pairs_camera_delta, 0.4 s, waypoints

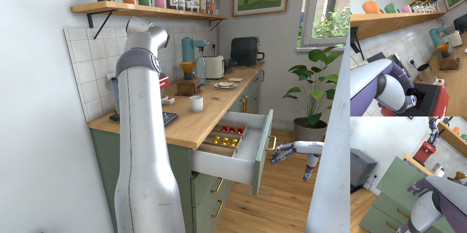R 439 201 801, -31 81 50, -83 -48 27, 106, tips 16 -12 136, 28 115 137, 5 116 138, -18 116 134. L -117 -216 928, 12 69 72, 33 65 -68, 16, tips 17 -35 137, 24 -68 138, 5 -68 138, -11 -28 71. Camera 550, -7 -93 -37

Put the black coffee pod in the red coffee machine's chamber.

R: position x=+0 y=+0 z=+0 thumb thumb_x=+0 thumb_y=+0 thumb_z=+0 ring ring_x=+0 ring_y=+0 ring_z=+0 | L: position x=+1 y=+11 z=+6 rotation rx=+0.2 ry=+0.1 rz=-0.4 grip=-15 thumb thumb_x=+1 thumb_y=-11 thumb_z=-3 index index_x=-1 index_y=+6 index_z=-2 middle middle_x=+0 middle_y=+5 middle_z=-2 ring ring_x=+0 ring_y=+0 ring_z=+1
